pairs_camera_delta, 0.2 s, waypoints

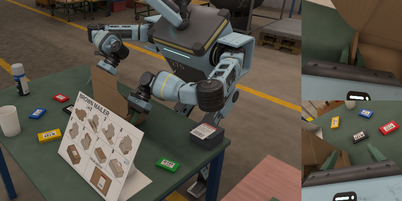R -268 -70 1335, -57 82 -7, -58 -34 74, 89. L -96 102 1226, -45 89 2, -69 -37 62, 18. Base. Camera 727, 0 -87 -50

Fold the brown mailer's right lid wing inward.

R: position x=-21 y=-15 z=+41 rotation rx=+1.4 ry=+0.4 rz=-1.1 grip=+8 | L: position x=+5 y=-18 z=-5 rotation rx=-0.3 ry=+0.0 rz=+0.3 grip=+8
